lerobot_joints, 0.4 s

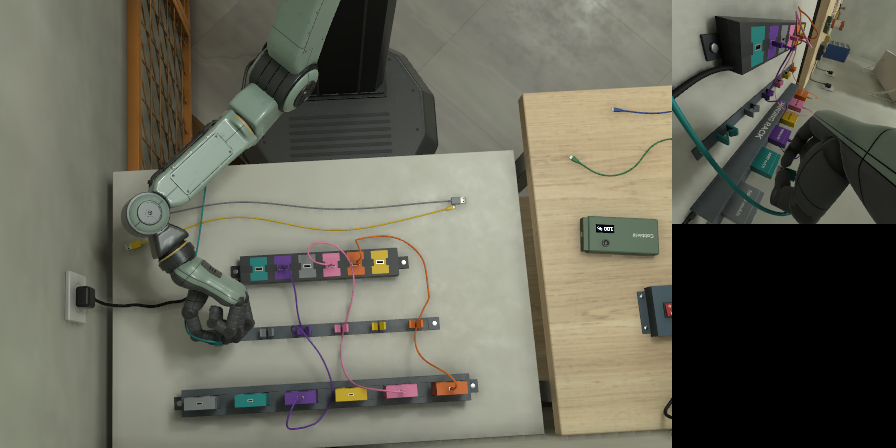R joints 44 19 84 68 -83 -152, 660 -249 964, 92 -9 -38, 8 100 -5, 1, tips 22 40 130, 25 67 131, 8 54 77, -13 51 68. Torso joints 697. Base. Camera 718 -54 2269, -20 1 -98, 5 100 0
{"j1.pos": 43.7, "j2.pos": 18.6, "j3.pos": 83.9, "j4.pos": 68.2, "j5.pos": -82.9, "j6.pos": -152.3, "grip.pos": 1, "thumb_x.pos": 22.5, "thumb_y.pos": 40.4, "thumb_z.pos": 129.7, "index_x.pos": 24.5, "index_y.pos": 67.1, "index_z.pos": 131.3, "middle_x.pos": 8.0, "middle_y.pos": 54.0, "middle_z.pos": 76.6, "ring_x.pos": -13.5, "ring_y.pos": 51.1, "ring_z.pos": 68.0, "t1.pos": 697.1, "forward.pos": 0.0, "left.pos": 0.0, "turn_left.pos": 0.0}

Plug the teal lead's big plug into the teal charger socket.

{"j1.pos": 42.4, "j2.pos": 16.7, "j3.pos": 88.1, "j4.pos": 63.8, "j5.pos": -74.7, "j6.pos": -134.0, "grip.pos": 0, "thumb_x.pos": 22.8, "thumb_y.pos": 46.6, "thumb_z.pos": 126.6, "index_x.pos": 25.6, "index_y.pos": 61.1, "index_z.pos": 128.3, "middle_x.pos": 8.1, "middle_y.pos": 54.0, "middle_z.pos": 76.0, "ring_x.pos": -13.5, "ring_y.pos": 51.1, "ring_z.pos": 68.1, "t1.pos": 697.1, "forward.pos": 0.0, "left.pos": 0.0, "turn_left.pos": 0.0}
